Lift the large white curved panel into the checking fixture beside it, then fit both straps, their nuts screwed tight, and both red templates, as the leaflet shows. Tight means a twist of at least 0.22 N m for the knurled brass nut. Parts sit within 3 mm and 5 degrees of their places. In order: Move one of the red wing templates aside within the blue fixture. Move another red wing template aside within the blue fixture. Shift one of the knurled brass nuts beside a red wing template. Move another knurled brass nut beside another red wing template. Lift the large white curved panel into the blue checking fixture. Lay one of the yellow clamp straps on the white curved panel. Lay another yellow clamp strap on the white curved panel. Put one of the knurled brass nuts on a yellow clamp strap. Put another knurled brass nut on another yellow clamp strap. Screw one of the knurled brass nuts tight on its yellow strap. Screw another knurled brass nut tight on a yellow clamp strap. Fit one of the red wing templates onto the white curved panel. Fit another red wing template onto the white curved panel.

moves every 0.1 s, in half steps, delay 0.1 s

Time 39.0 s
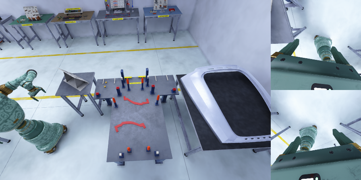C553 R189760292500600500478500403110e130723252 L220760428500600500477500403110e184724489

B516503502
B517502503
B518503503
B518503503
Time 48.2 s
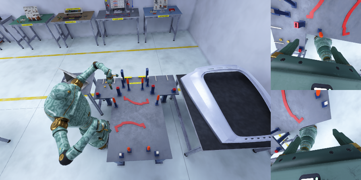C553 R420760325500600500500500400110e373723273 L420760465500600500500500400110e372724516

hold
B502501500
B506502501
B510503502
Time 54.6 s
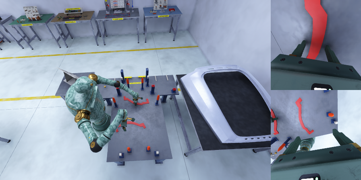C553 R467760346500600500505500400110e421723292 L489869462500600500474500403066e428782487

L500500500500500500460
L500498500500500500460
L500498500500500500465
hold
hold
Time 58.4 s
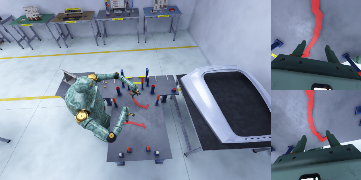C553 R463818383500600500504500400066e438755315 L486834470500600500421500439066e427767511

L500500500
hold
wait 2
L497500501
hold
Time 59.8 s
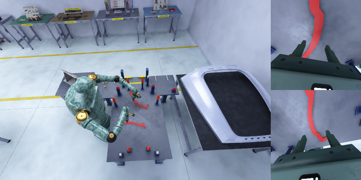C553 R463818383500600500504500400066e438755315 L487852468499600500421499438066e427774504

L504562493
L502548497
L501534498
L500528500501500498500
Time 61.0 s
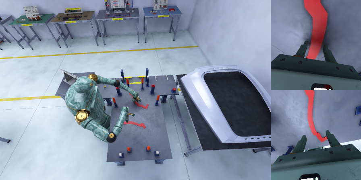C553 R463818383500600500504500400066e438755315 L487869467500600500421500438038e427782491

L500498500500500500490
L499498502500500500490
L500498500500500500490
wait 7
L500498500
hold
hold
R498530520 L500474500
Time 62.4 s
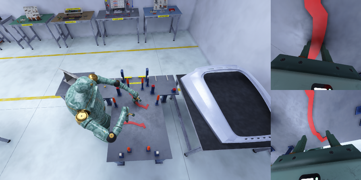C553 R463818383500600500504500400066e438755315 L487869467500600500421500438036e427782491

R496562539 L498448499
R493576549 L500420496499498497500
R493570544498502499500 L500402488e507460548
R496546528 L501386482500500500500e514450540
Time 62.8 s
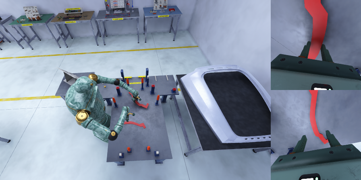C553 R463828390499600500504500400066e440762321 L487861466500600500422500438036e427780497

R498516511501500498500 L500382479
L501378478
L501378478
L500378479
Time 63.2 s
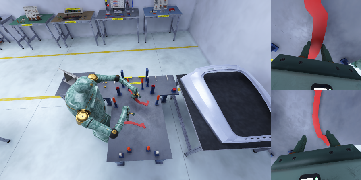C553 R463833393500600500503500400066e440765325 L487837462500600500422500437036e429769504

L499380481
L496390486500504500500
L488404493500510500500
L474426508499536497500
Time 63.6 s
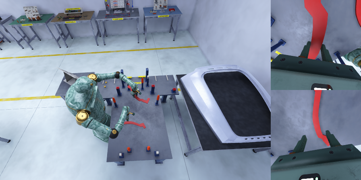C553 R463833393500600500503500400066e440765325 L487813459500600500421500438036e433758507

L464446523498564496500
L453464533499578497500
L448474539499580497500
L448476539499580497500
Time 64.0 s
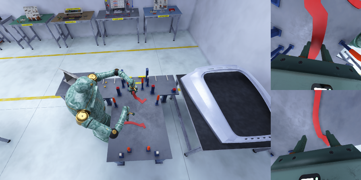C553 R463833393500600500503500400066e440765325 L480802463502600498404501473036e429754515

L450474538501580498500
L453470538503580499500
L455466534503580499500
L458464533503580499500
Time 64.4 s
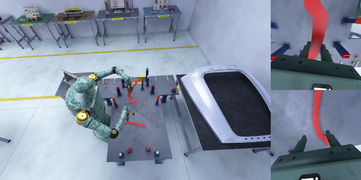C553 R463833393500600500503500400066e440765325 L470797471502600497405503532036e421754525

L459466532504580498500
L460470530504580500500
L461474528504580500500e472502521
L462478526502578501500
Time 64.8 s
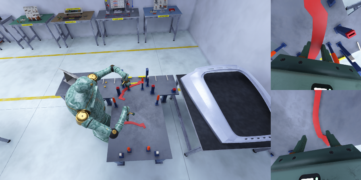C553 R463833393500600500503500400066e440765325 L462791478502600498439502579036e414752532

L460482525502578501500
L458484524502580501500
L462484522503574499500
L475490516502546501500
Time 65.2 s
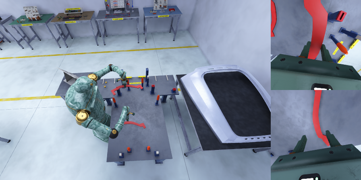C553 R463833393500600500503500400066e440765325 L454787483500600499494501600036e408753536

hold
L500496500500502500500
L501496498
R498504499
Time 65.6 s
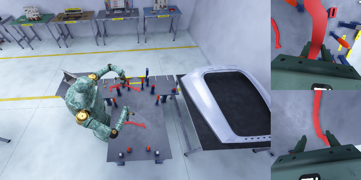C553 R463833393500600500503500400066e440765325 L451787485500600500514500599036e405753538

R497534498
R496566495
R497582494
R497582494
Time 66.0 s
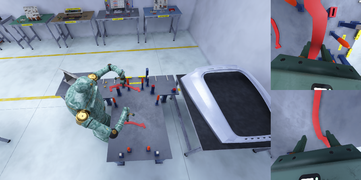C553 R462841393500600500503500400066e438769326 L451787485500600500514500599036e405753538

R496580495
R496576495
R498562496
R498548496
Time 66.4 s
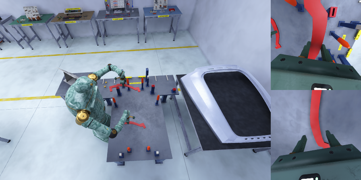C553 R462857392499600500503500400066e434778329 L451787485500600500514500599036e405753538

R498534499
R498526499
R500524500
R500522500
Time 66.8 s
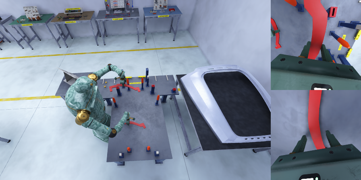C553 R462866392500600500503500400066e432782332 L451787485500600500514500599036e405753538

R498514499
hold
hold
R498500499498500499460
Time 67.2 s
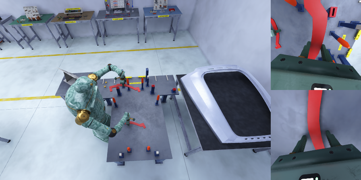C553 R462869392500600500503500400066e431784333 L451787485500600500514500599036e405753538

R498500499498500499460
R499500497500500500460
R500500500500500500464
hold
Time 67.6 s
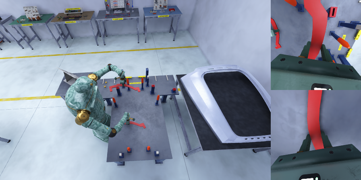C553 R462869392500600500503500400035e431784333 L451787485500600500514500599036e405753538

hold
hold
hold
R500472500 L509462501
R500444500 L521428500e523446497
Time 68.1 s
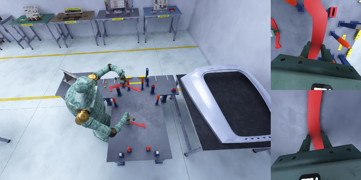C553 R462869392500600500503500400035e431784333 L451786485500600500514500599036e405753538

R504428498 L525410501e523426497
R501424494499498502500 L523414500498500499500e520420493
R501414482499492502500 L522414501e513422494
R501406470499484502500 L522420501e513432489
